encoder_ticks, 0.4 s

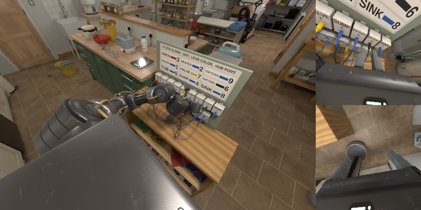R joints -20 134 30 127 -64 33 155, 391 -383 443, 0 0 -100, 0 -100 0, 110. L joints 33 41 -34 126 -59 -67 -57, 570 243 255, 83 -10 -55, 7 -96 28, 19. Torso joints 870. Base. Head 48 47. Camera 103 60 745, 46 51 -73, 74 -67 0
1818,3577,2390,3496,1321,2424,3811,110,2418,2513,1665,3487,1381,1284,1400,19,870,0,0,2048,2594,2583

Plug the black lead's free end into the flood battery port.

1820,3578,2391,3499,1321,2424,3814,110,2474,2668,1601,3648,1285,1235,1596,60,869,0,0,2048,2592,2583
